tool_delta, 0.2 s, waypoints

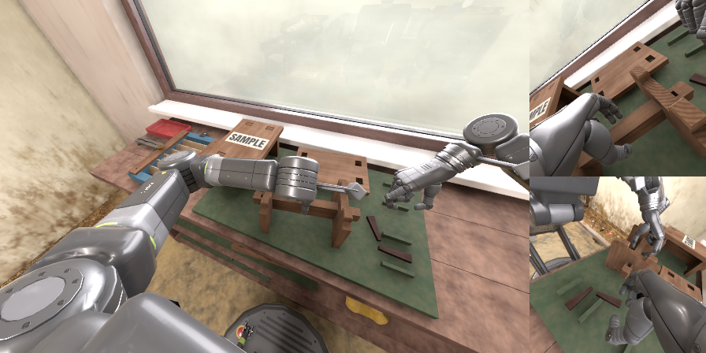R 346 417 248, -2 96 -28, -100 0 7, 24, tips 16 20 107, 16 75 110, 6 44 73, -10 40 66, -21 39 59. L 100 429 293, 4 100 -3, -31 -2 -95, 46, tips 16 -13 124, 23 -75 125, 4 -73 125, -10 -40 60, -22 -38 56. Base. Camera 525, -4 73 68, 100 5 0

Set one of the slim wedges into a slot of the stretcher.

R504486506500500500499t501501499i500500498m500500501r500500500l500500500 L498499455500500501507t499501500i501496500m502494500r500500503l500499502 B500500500
